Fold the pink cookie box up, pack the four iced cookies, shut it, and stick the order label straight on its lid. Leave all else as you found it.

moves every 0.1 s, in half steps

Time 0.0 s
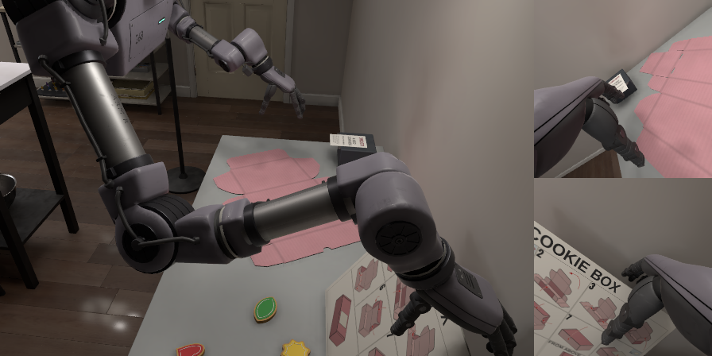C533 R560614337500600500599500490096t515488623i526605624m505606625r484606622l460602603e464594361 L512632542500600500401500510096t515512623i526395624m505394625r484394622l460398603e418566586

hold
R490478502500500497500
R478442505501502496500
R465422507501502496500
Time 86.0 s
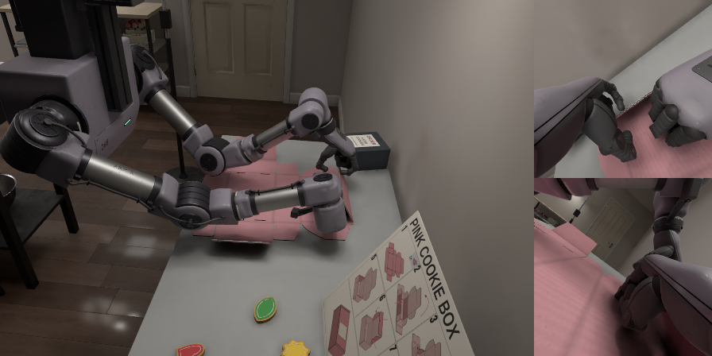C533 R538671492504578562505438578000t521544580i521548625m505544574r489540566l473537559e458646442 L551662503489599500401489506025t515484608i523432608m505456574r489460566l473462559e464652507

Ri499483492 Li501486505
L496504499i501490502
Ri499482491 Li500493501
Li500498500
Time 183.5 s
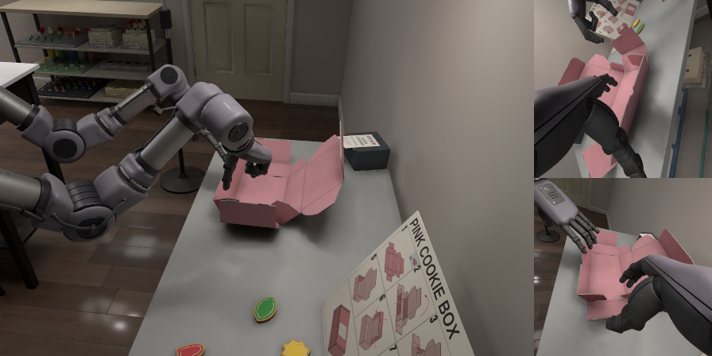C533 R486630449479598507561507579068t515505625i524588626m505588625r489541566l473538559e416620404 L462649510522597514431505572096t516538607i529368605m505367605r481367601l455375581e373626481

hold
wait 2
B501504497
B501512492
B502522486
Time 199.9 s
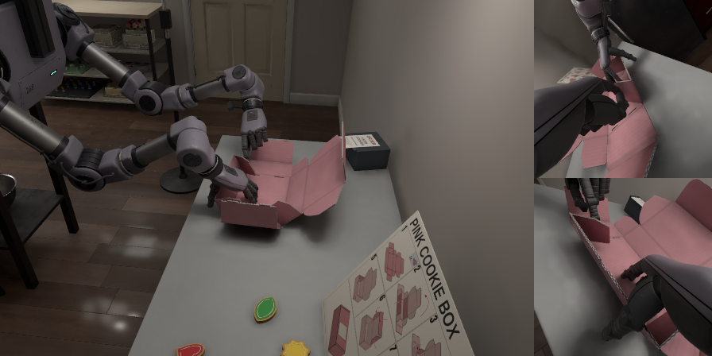C533 R477669479493599507593504538096t516491624i525600626m505607624r484600621l461598605e385647480 L493662531523594477513521597000t533422595i526390621m505460564r489463559l473464555e408633565

Rt499501501 L525496551503500497500
L511500549505498491500
Rt500499500i500501499 L499502541509498484500
Rt500499500m500497501 L490502531515498476500
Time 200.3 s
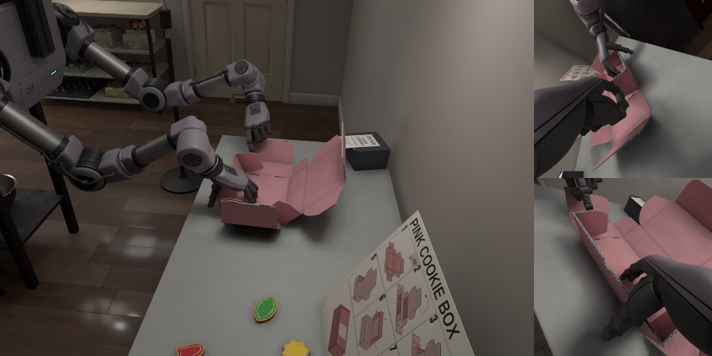C533 R477669479493599507593504538096t515492624i525598626m505607624r485596621l462595607e385647480 L496662541529594480514516598000t533422595i527390621m505460564r489463559l473464555e409632571

L486498525519496469500
L485498524519496469500i500500501
Rt500498499i500503500m500499501r499506501l499505498 L502480531514490475500
Ri501506499r499510500l499507496 L530452539507482485500
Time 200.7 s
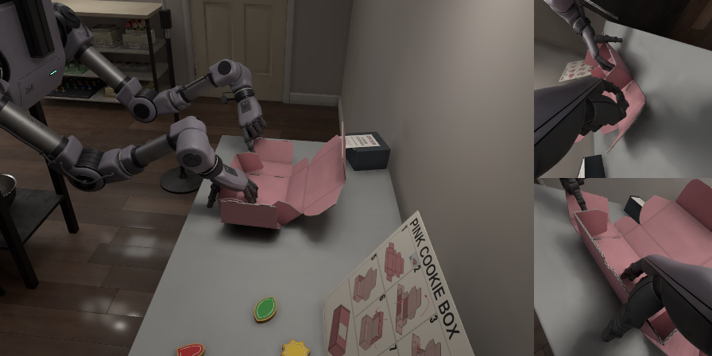C533 R476669479492599507593504538096t515490624i525601625m505608624r484600622l461597606e385647480 L496658548551586495509500600000t533422595i527389622m505460564r489463559l473464555e401641569

Ri500502500m500497502r499507500l499505497 L548434546501474493500i500501500
Rt500498499i500502499m500498502r500504500l499504498 L552430547498470499500
Rt500498500i500502499m500498502r500502500 L544442543499472502500
Ri500502500 L540454539502474501500
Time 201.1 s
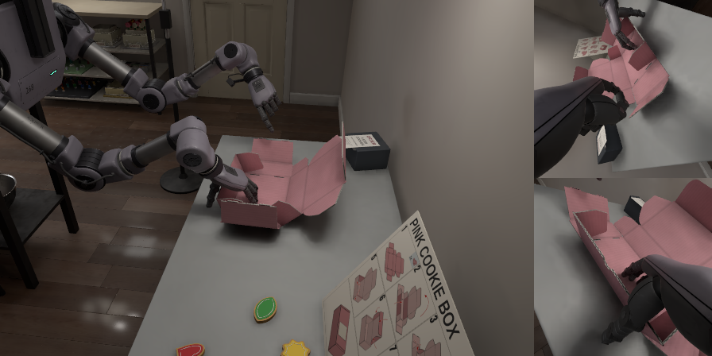C533 R477669479493599507593504538096t515488623i526604624m505607624r484606622l460601604e385647480 L507644559551586506488501599000t533422595i526390621m505460564r489463559l473464555e408634573

Ri500499501m500498502 L533474529502476501500
Ri500499500 L530484520502476504500
Ri500501500 L528496513502478504500
Rm500498502 L528504508502482501500
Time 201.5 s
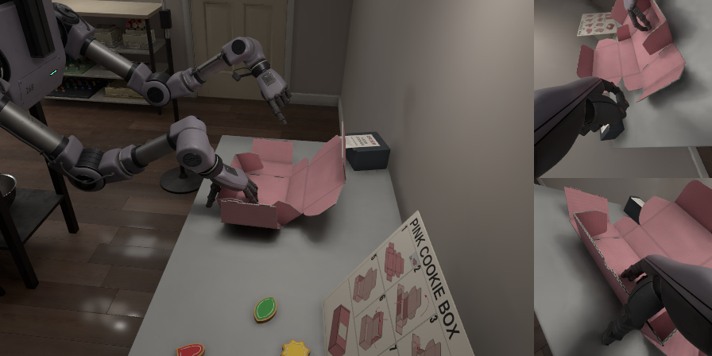C533 R477669479493599507593504538096t515487623i526602626m505607625r484606622l460602603e385647480 L513641563548587514473499596000t533422595i526390621m505460564r489463559l473464555e412628573

L527514499502484501500
L529522493502484501500
L530532483502484501500
L528542477500486500500
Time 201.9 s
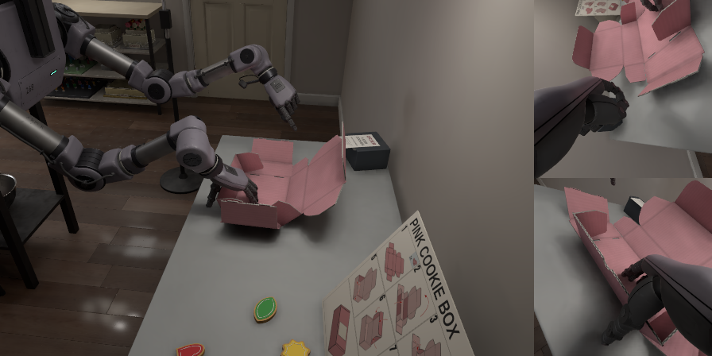C533 R477669479493599507593504538096t515487623i526605625m505606625r484606622l460602603e385647480 L520647561544587521460498592000t533422595i526390621m505460564r489463559l473464555e415624569

L526550464500488500500
L522556459500492500500
L516566448500494497500
L510576440500494497500
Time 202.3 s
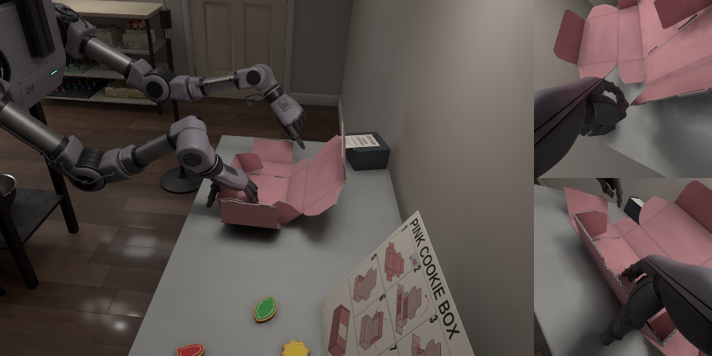C533 R477669479493599507593504538096t515487623i526605625m505606626r484606622l460602603e385647480 L525658553543587523455499589000t533422595i526390621m505460564r489463559l473464555e416620563

R493514499 L502572439500498497500
L498552453498500496500
L488522474
L471496488
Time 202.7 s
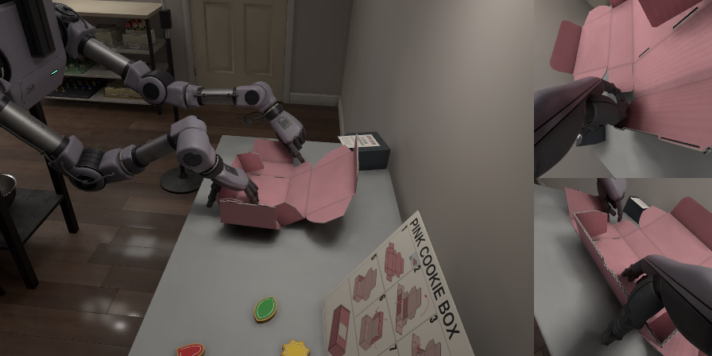C533 R477669479493599507593504537096t515487623i526605625m505605626r484606622l460602603e385647480 L525667544545586524453500588000t533422595i526397624m505460564r489463559l473464555e415620558

L458478493i501494498
L456476494
Rm500501500 L455478488i501493498
L455478482i501492497
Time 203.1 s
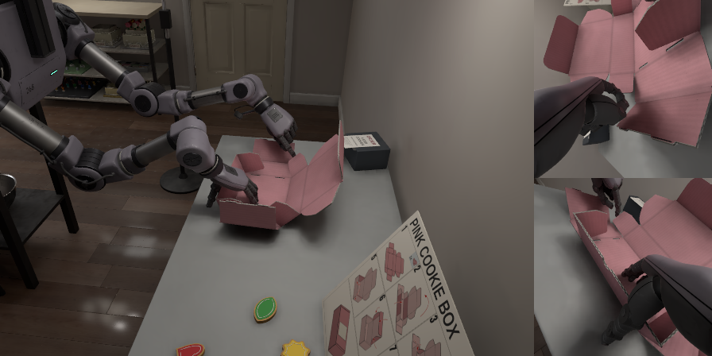C533 R477669479493599507593504537096t515487623i526605625m505606625r484606622l460602603e385647480 L517661543545586523453501588000t533422595i526397624m505460564r489463559l473464555e408630556

L464486477489504507500i501488496
L478498476478504513500i501487495
L487502478471504515500
L492502482469504515500i501493496
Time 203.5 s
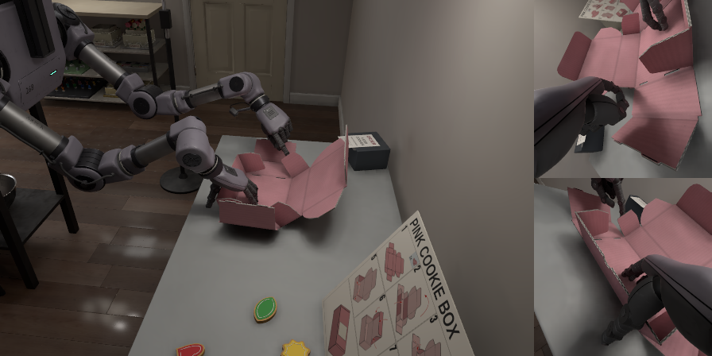C533 R477669479493599507593504537096t515487623i526605625m505607625r484606622l460602603e385647480 L513660538538592507454512588000t533422595i527386620m505460564r489463559l473464555e406632557

Rm500499502 L493502478473504513500i500496498
L494500474478502510500
Rm500499502 L494500464486502507500i500497499
Rm500499501 L497502458i500499500
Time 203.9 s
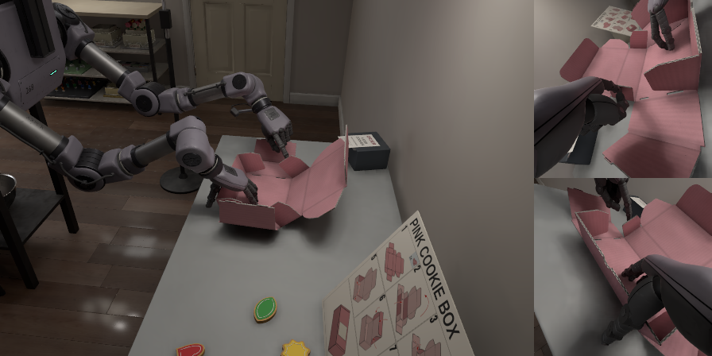C533 R477669479493599507593504537096t515487623i526605625m505607625r484606622l460602603e385647480 L512660530532595494455521587000t533422595i527383619m505460564r489463559l473464555e408630558

L503504453i500501500
L509510455
Rm500498501 L513518461i500502501
L516524463
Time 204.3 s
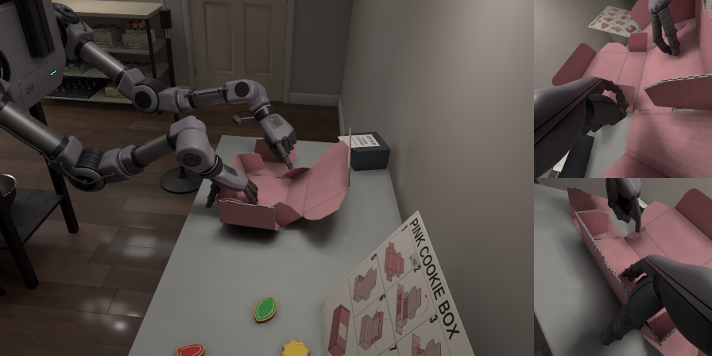C533 R477669479493599507593504537096t515487623i526605625m505607625r484606622l460602603e385647480 L514663521532595494455521587000t533422595i527385619m505460564r489463559l473464555e410626553

L512522474i500502501
Li500503501
Li500503501
Li500504501
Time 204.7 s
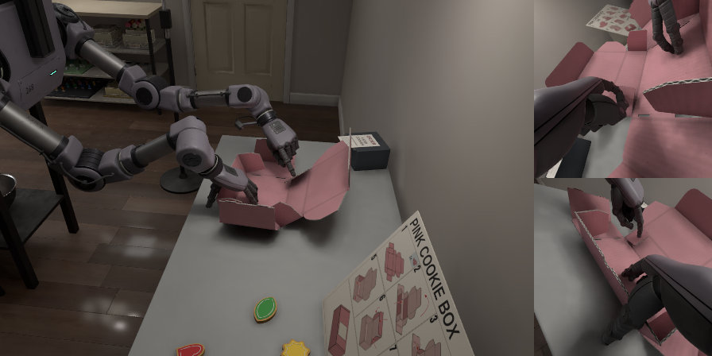C533 R477669479493599507593504537096t515487623i526605625m505607625r484606622l460602603e385647480 L516665518532594494455521587000t533422595i527388621m505460564r489463559l473464555e412622552

Li500503501
hold
Li500502501
Rm500498501 L497502503i500501501
hold
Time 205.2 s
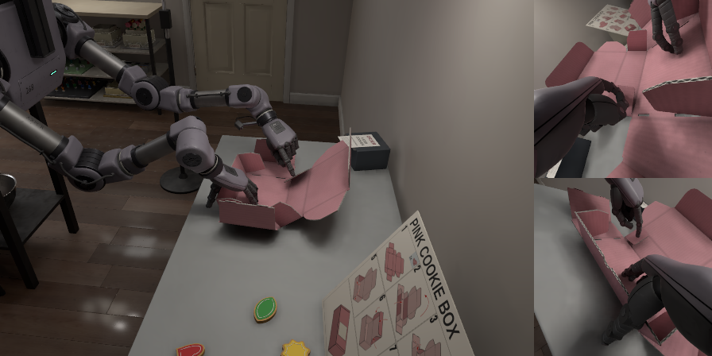C533 R477669479493599507593504537096t515487623i526605625m505607625r484606622l460602603e385647480 L516665519532594494455521587000t533422595i526391622m505460564r489463559l473464555e412623552

hold
L498500506i500499500
Rm500497502 L489490525
L481480547i500499499
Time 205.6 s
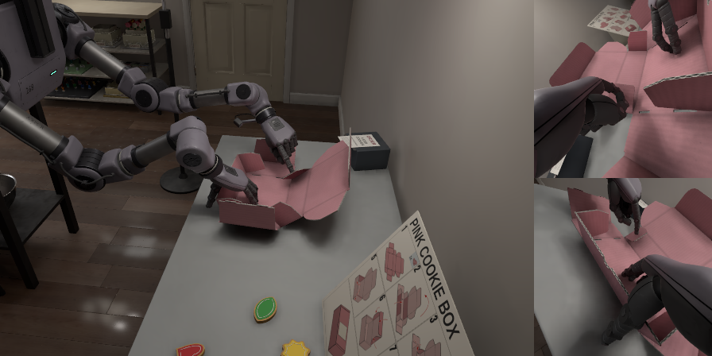C533 R477669479493599507593504537096t515487623i526605625m505607625r484606622l460602603e385647480 L514663522532594494455521587000t533422595i526390622m505460564r489463559l473464555e411624553

L480482557
L483486557
L490494555507500498500
L498500548512498495500
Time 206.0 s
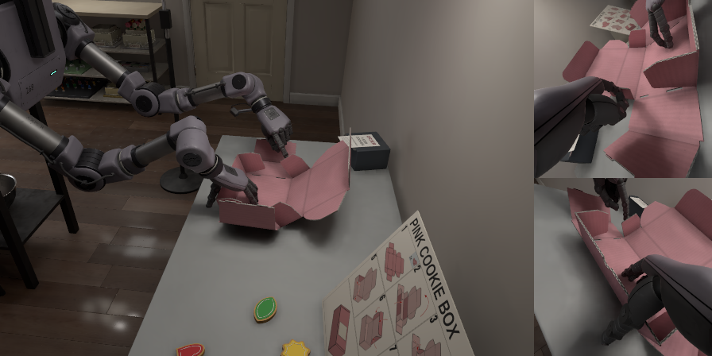C533 R477669479493599507593504537096t515487623i526605625m505606626r484606622l460602603e385647480 L512660534534594497455519587000t533422595i526390621m505460564r489463559l473464555e408631559

L503502537521498491500
L503502524529498488500
L504500520534496485500
Rm500498501 L504500520533496486500
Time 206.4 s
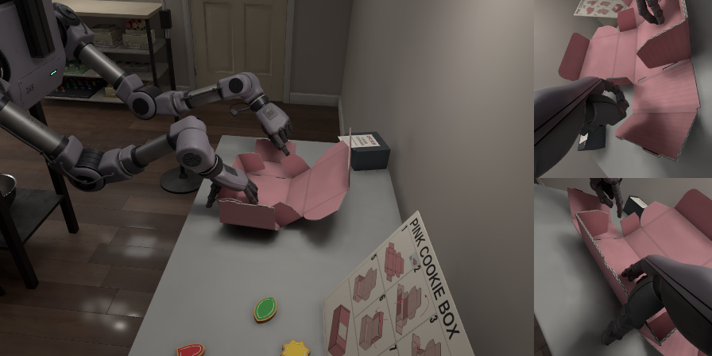C533 R477669479493599507593504537096t515487623i526605625m505607626r484606622l460602603e385647480 L513660541542589518454504589000t533422595i526390621m505460564r489463559l473464555e406632556

L501500511521498491500
L499500504
hold
Rm500497501
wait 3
L497502500
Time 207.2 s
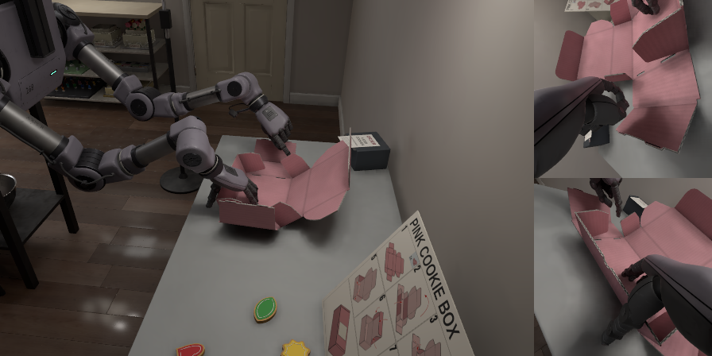C533 R477669479493599507593504537096t515487623i526605625m505607625r484606622l460602603e385647480 L514660542545586523454500589000t533422595i526390621m505460564r489463559l473464555e405632554

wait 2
Rm500497501
hold
Lt500502503i500498500m500500501
Lt499521520i501492496m500498514r500501506l500501501
Lt493563533i502485490m500479540r500495529l501502517
Lt486597516i502483486m500440547r498463552l496479545
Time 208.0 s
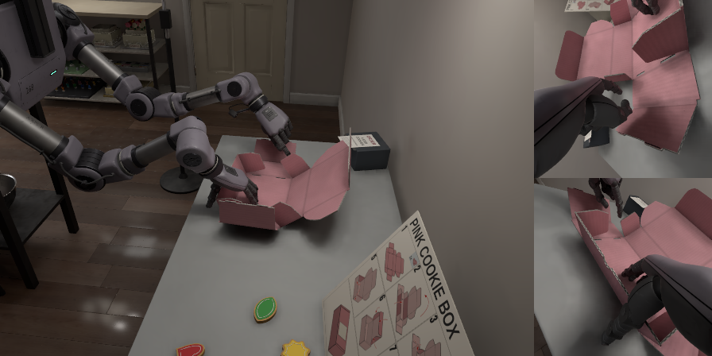C533 R477669479493599507593504537096t515487623i526605625m505607625r484606622l460602603e385647480 L514660542545586523454500589009t532444616i527382617m505458582r489464569l474466559e405632554

Lt484589495m500416528r493414540l487433543
Lt489554484i501492492m500429502r492412513l481410506
Lt494527485
Lm500486492r498480490
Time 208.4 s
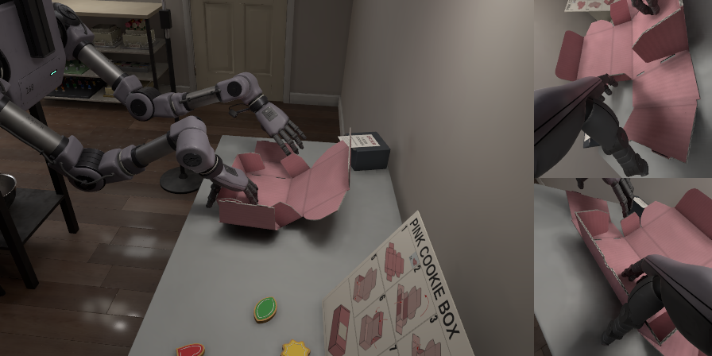C533 R477669479493599507593504537096t515487623i526605625m505607625r484606622l460602603e385647480 L514660542544586523454500589096t517525617i529369605m505372608r482374606l456381589e405632554

Rm500497502 Lm500495497r499493495l499494492
Lt500503496
Lt500501498
Ri500499500r500499500
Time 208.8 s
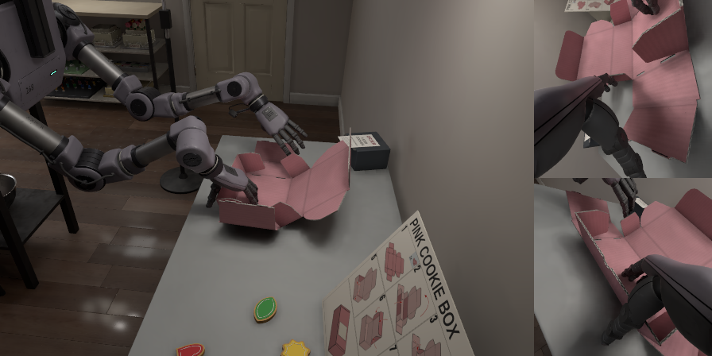C533 R477669479493599507593504537096t515487623i526605625m505607625r484606622l460602603e385647480 L514660542545586523454500589096t515537607i529368604m505367605r481367602l455375582e405632554

R496514505t500504501i500498501m500495500r500496500l501498501 Ll500500501
R499514504m500499500r501494500l501496502
R500514506t500507502i500498500m500498500l501496502 Ll500499500
R502514507t500507502i500497501r500497500
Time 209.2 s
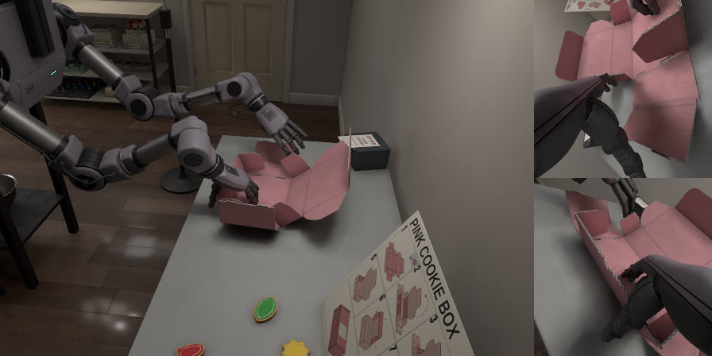C533 R477669479493599507593504537096t515491624i525601626m505604624r484601622l461598605e385647480 L514660542545586523454500589096t515537607i529368604m505367605r481367602l455375582e405632554

R505514507t500510502i500496501m500495501r500498500
R505514507i500495501r500495500l501497502
R505514507i500495500l501496502 Ll500499499
R502514507t500503500i500496499m500499501r500495500l501496502
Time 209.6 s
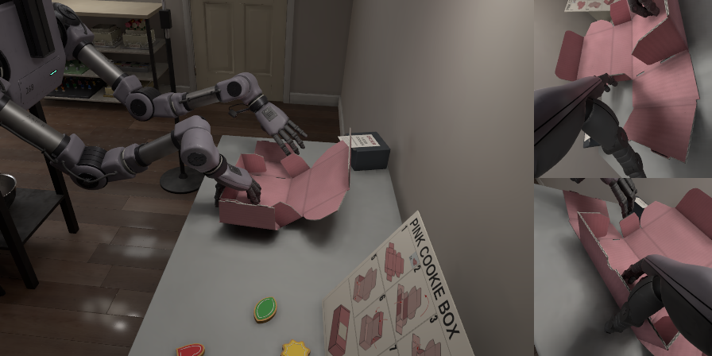C533 R479669480493599507593504537080t515501626i525595627m505597624r485596622l462595607e387646480 L514660542545586523454500589096t515537607i529368604m505367605r481367602l455376582e405632554

R502514507t500503500i500497499m500500501l501497501
R505514507t500504500i500498500m500500501r500497500
R505514507t500504500i500497500m500500502r500496500l501497501
R505514507t500504500i500497500m500501502r500496500 L500500500
